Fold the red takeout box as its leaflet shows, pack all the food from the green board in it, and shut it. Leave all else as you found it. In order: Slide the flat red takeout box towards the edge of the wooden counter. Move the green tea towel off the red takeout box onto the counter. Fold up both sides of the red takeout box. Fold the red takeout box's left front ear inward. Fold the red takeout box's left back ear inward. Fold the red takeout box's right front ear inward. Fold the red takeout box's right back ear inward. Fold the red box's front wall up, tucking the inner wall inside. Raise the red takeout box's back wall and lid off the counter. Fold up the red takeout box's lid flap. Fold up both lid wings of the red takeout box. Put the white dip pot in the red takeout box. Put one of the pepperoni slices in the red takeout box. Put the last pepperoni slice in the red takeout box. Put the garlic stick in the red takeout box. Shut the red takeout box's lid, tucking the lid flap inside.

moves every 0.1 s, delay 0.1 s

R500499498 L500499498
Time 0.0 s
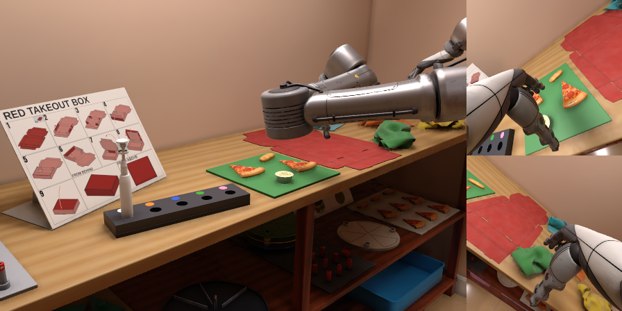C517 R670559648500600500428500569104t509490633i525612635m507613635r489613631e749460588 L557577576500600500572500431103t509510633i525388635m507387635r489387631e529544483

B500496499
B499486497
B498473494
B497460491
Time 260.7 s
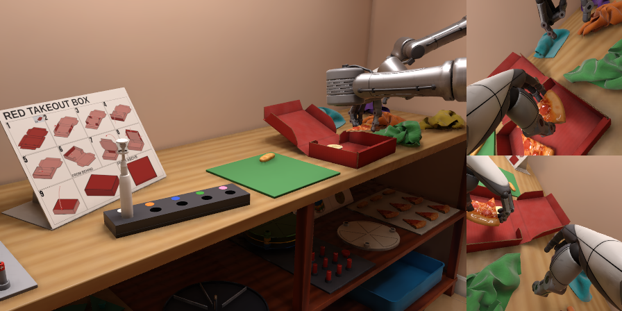C517 R639577696500600500400500504046t512508633i516594635m507547580r489543571e744493676 L621594650500600501550501413056t513486634i525411635m507416635r489418631e577543556

L501505499500499500500t496489499e504505503
L501499498t496489499e502503501
L501499498t496489499e501501501
Lt496488499i500507500m500506499r500502500
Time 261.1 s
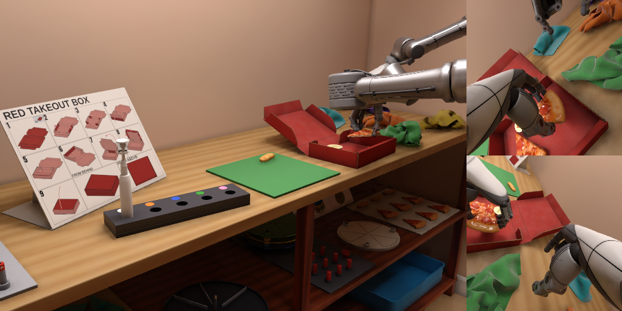C517 R639577696500600500400500504046t512508633i516594635m507547580r489543571e744493676 L622595650500600501550501414056t513486634i525411635m507416635r489418631e578545557

Lt496488499
L500502498t496487498
L500519498t496487498
L500535497t496487498
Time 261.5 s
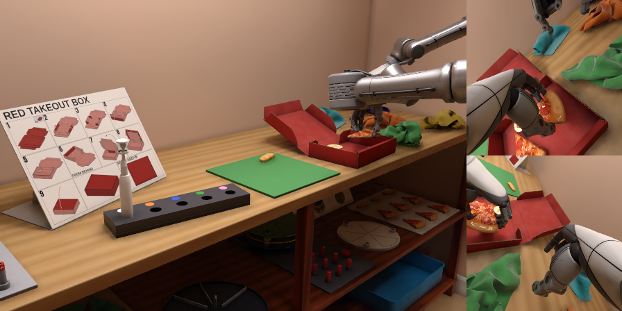C517 R639577696500600500400500504046t512508633i516594635m507547580r489543571e744493676 L621599650500600501550501414056t513486634i525411636m507416635r489420631e579547557

L500534497t496487498
L500525498t497491499i499505500m500504499e503513498
L500513498t499497500i500502500m500501500
Lt500501500i500499500m500499500
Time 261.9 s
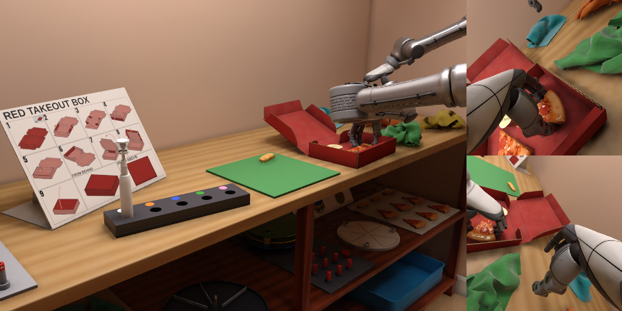C517 R639577696500600500400500504046t512508633i516594635m507547580r489543571e744493676 L621610650500600501550501414056t513486634i525411636m507416635r489420631e580553556

Lr500499500
Li500499500m500499500r500498500
Lt500501500i500499500m500498500r500498500
Lt500503500i500497500m500496500r500496500
Lt499506500i500494500m500490500r500491500
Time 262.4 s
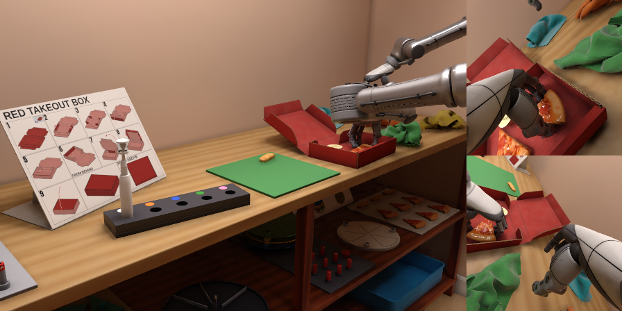C517 R639577696500600500400500504046t512508633i516594635m507547580r489543571e744493676 L621610650500600501550501414060t512488634i526409636m507414635r489418631e580553556

Lt498510500i500491500m500485500r500485500
Lt498513499i499491500m500482499r500485500
L501499499t499507500i499495500m500486499
Lt500501500i500499500m500491499
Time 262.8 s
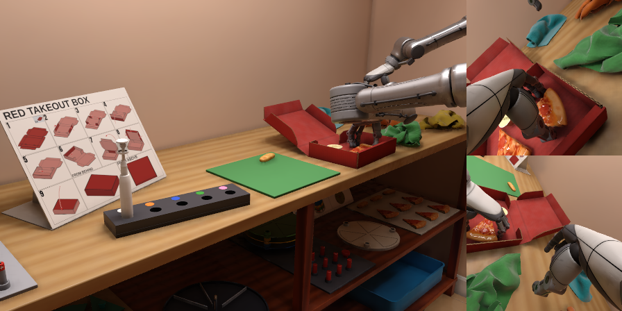C517 R639577696500600500400500504046t512508633i516594635m507547580r489543571e744493676 L621611650500600501550501414086t510500634i525398636m507396635r489401631e580553556

Li500501499m500503500
Lt500498500i500501500m500507501
hold
hold
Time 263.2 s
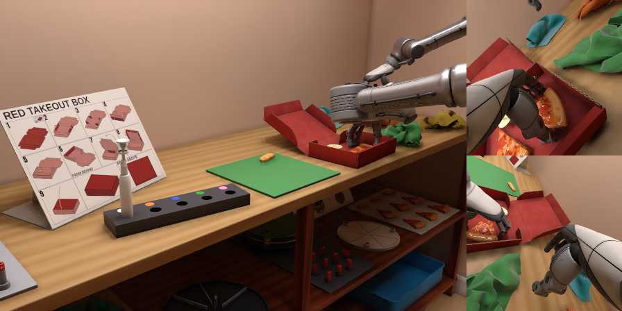C517 R639577696500600500400500504046t512508633i516594635m507547580r489543571e744493676 L621610650500600501550501414085t510499634i525399635m507398635r489399631e580553556

L500476499
L499454498t500498500i500501500m500502500r500502500
L494449496t501495500i500504500m500505500r500506500e492470501
L486457494500498501500t501492500i500507500m500508500r500509500e490473496
